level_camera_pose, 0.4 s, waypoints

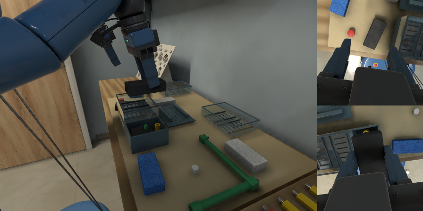R -26 117 420, 22 97 9, 37 0 -93, 47. L -186 113 697, 34 93 13, 37 -1 -93, 64. Base. Camera 347, -1 42 91, 100 2 0
R494529355522597509537500407047 L453528424534593513537499407064 B500500500

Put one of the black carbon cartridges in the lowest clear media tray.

R491529361522597509536500407037
